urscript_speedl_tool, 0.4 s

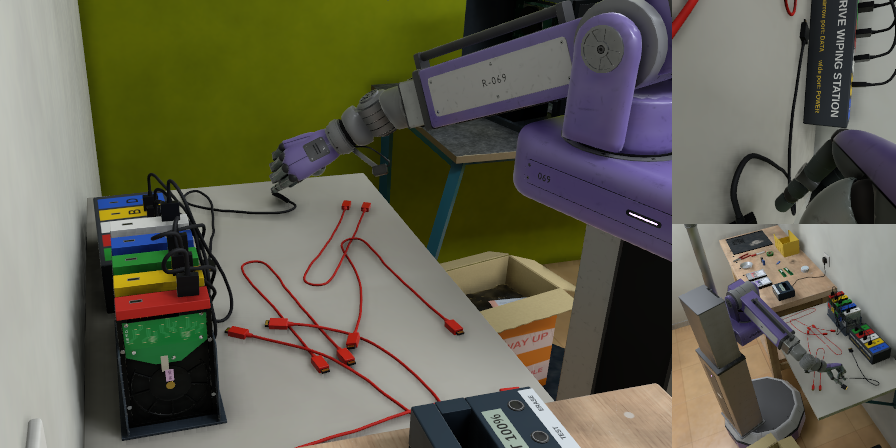R -88 560 1339, -49 68 55, -73 3 -69, 7, tips 15 30 122, 15 66 123, 6 36 87, -8 31 79, -18 33 71. Base. Camera 604, 1 43 90, 100 -2 0

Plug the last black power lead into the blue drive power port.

speedl(in_tool([-0.001, -0.033, 0.009, 0.00, 0.00, 0.00]), a=5)
rq_move(237)
set_thumb([0.000, 0.000, 0.000])
set_index([0.000, 0.000, 0.000])
set_middle([0.000, 0.000, 0.000])
set_ring([0.000, 0.000, 0.000])
set_little([0.000, 0.000, 0.000])
set_base([0.000, 0.000, 0.000])
